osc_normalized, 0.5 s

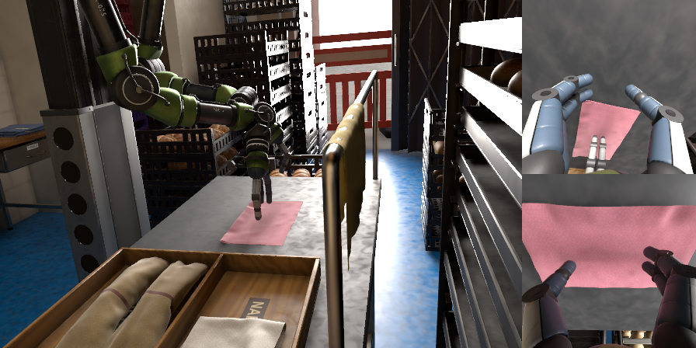R 375 -3 45, 1 0 -100, -11 99 0, 96, tips 0 -57 146, 12 56 147, -12 56 147. L 341 234 76, 0 -1 -100, 98 21 0, 46, tips 0 32 146, 12 -31 147, -12 -31 146. Base. Camera 716 -1063 470, -29 91 -29, 96 28 -8

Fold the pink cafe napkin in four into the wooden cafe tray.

[0.017, 0.015, -0.128, -0.003, 0.000, -0.087, -0.53, 0.000, 0.000, 0.000, 0.000, 0.000, 0.000, 0.000, 0.000, 0.000, 0.000, 0.000, 0.000, 0.000, 0.000, 0.000, 0.27, 0.000, 0.000, 0.000, 0.000, 0.000, 0.000, 0.000, 0.000, 0.000, 0.000, 0.000, 0.000]
